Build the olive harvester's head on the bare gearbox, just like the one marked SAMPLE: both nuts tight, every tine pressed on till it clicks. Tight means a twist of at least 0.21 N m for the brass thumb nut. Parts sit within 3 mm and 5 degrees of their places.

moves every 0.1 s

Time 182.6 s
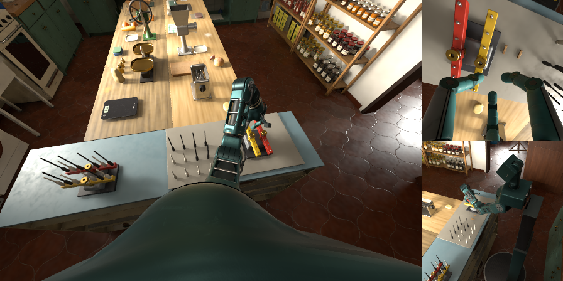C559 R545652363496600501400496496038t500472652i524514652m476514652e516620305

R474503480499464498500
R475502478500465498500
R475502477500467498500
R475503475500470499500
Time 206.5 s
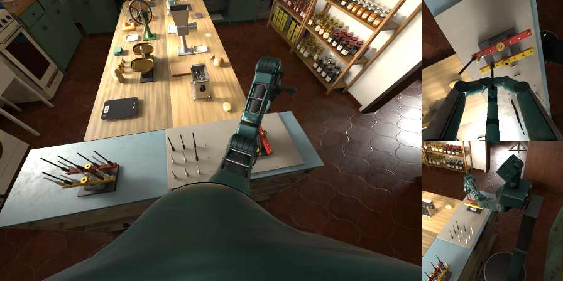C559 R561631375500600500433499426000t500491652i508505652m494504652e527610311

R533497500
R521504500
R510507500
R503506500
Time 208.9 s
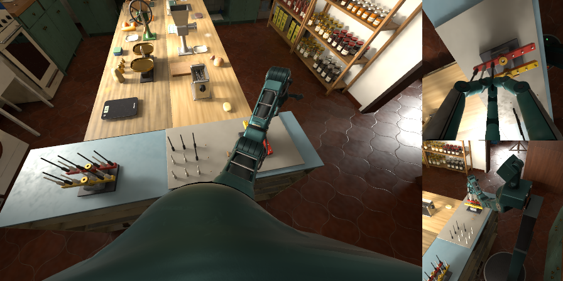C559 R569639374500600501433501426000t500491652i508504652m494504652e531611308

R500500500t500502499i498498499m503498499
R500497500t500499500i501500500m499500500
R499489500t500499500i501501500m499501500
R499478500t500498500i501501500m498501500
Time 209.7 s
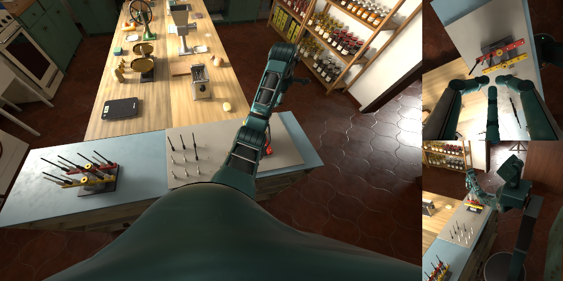C559 R563618373500600501433501426015t500483652i514508652m487508652e531604313

R459473490499499500500t500498500m496502500
R449488488500498500500
R446502486501498499500
R445509484503498498500
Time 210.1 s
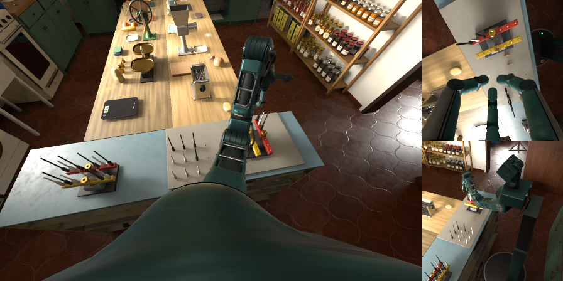C559 R542614368502600503435503424019t500482652i515509652m484509652e521608315

R447513481505498497500
R449515478506498497500
R451516474507497496500
R453516470507497496500
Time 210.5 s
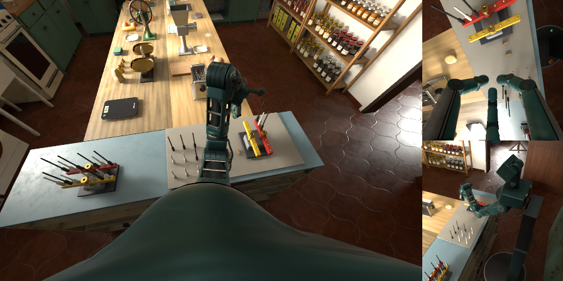C559 R521619358507599514438515423019t500482652i515509652m484509652e506621306

R455515465507497496500
R459515462506497497500
R463515460505497497500
R465517458504498498500
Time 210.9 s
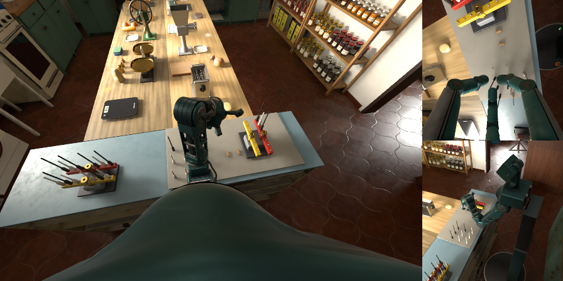C559 R504625342511596524443526422019t500482652i515509652m484509652e493634291

R468521458502498499500
R471527460499498501500
R475535465497497503500
R480542472495498504500
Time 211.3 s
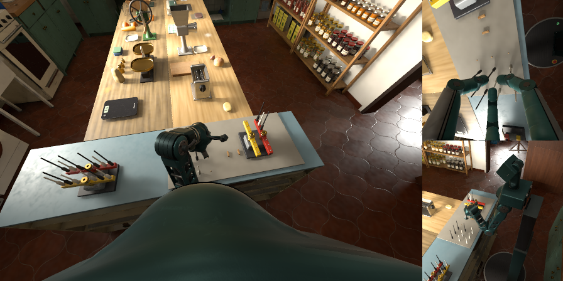C559 R492638326509597524445524420019t500482652i515509652m484509652e490643271

R486549480489500506500
R490552488484502507500
R494551494484503506500
R498546498488503504500
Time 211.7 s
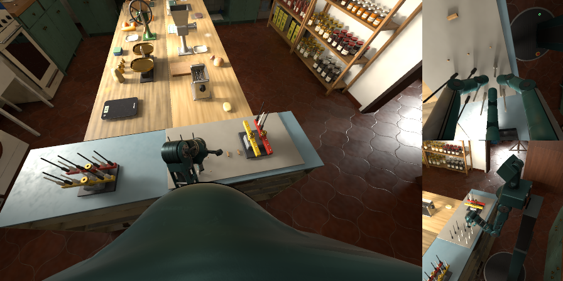C559 R487660320501600503441503419019t500482652i515509652m484509652e495646259

R499535499494502502500
R500525499
R500514499
R500506500
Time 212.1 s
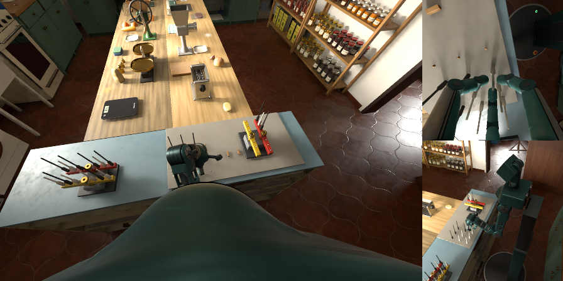C559 R487670320500600500440500420019t500482652i515509652m484509652e497647254

hold
hold
hold
hold
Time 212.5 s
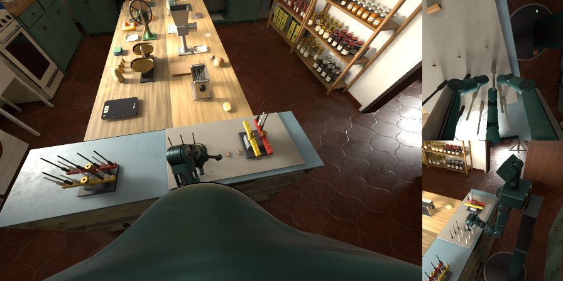C559 R487670320500600500440500420019t500482652i515509652m484509652e497647254

Rt500502500i498499500m502499500
Rt500504500i496498500m504498500
hold
Rt500504500i496498500m504498500
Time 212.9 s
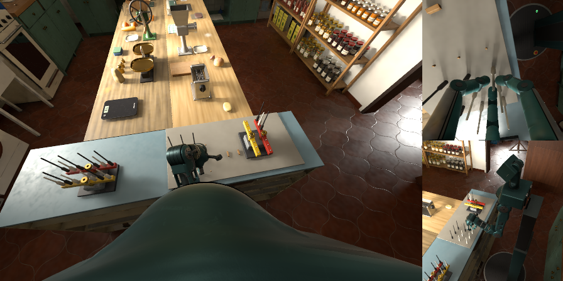C559 R487670320500600500440500420012t500486652i512507652m487507652e497647254

Rt500504500i496497500m504498500
Rt500504500i496498500m504498500
Rt500504500i495497500m504497500
Rt500504500i495497500m504497500
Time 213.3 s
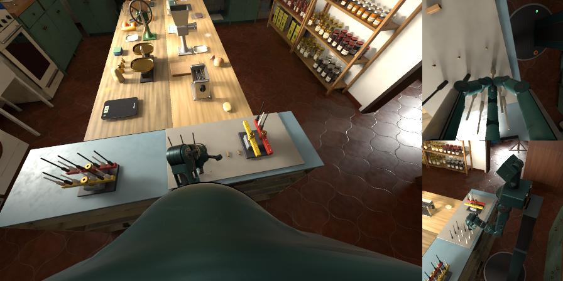C559 R487670320500600500440500420003t500490652i508505653m491505653e497647254

Rt500504501i499500500m501500500
Rt500501499i497498498m503498498
Rt500504497i492496495m508496495
Rt500507495i488493492m512493492
hold
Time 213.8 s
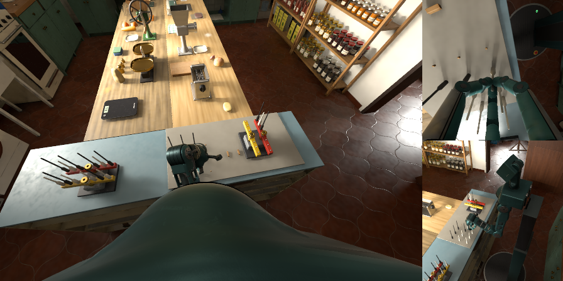C559 R487670320500600500440500420001t500492652i507504652m492505652e497647254

hold
R502491500m511494494
R505482501500501500500
R517479506
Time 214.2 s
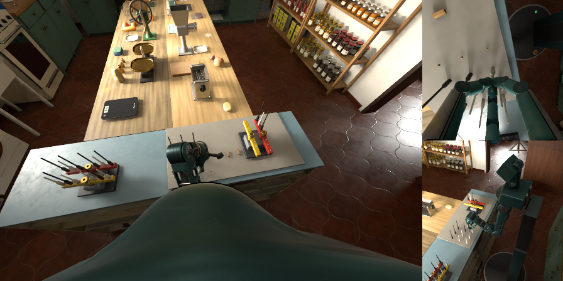C559 R489665321500600500440500420001t500492652i507504652m492505652e497647256

R532481511499502499500
R543482515500503499500
R548483516500504500500
R550484516500505500500
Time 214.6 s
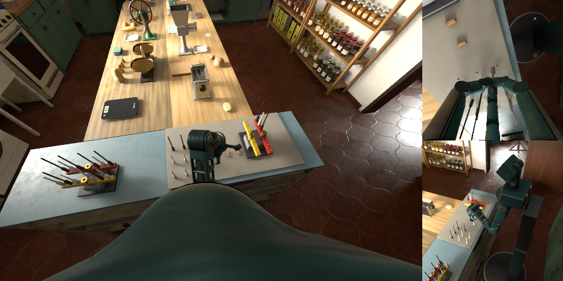C559 R508657327499600500436499423000t500492652i507504652m492505652e499645265

R550484517500505499500
R550485517500505499500
R550485517500505499500
R550485517501505499500
